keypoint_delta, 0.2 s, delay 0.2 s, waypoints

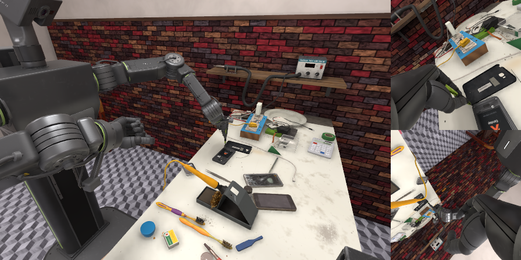R -103 242 404, 89 24 40, -46 28 84, 16, tips 14 20 91, 14 59 92, 5 37 62, -8 34 56, -18 33 50. L 146 479 826, 16 99 -1, -41 6 -91, 0, tips 15 -29 104, 14 -46 106, 5 -38 53, -8 -34 48, -17 -32 45. Camera 558, 0 48 88, 100 0 0

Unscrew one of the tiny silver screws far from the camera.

R500500503498500501503497494t500499500i501500500m500500499r500500499l501500500 L505495510485500490500500478t501480492i504520490r500500500l500499500
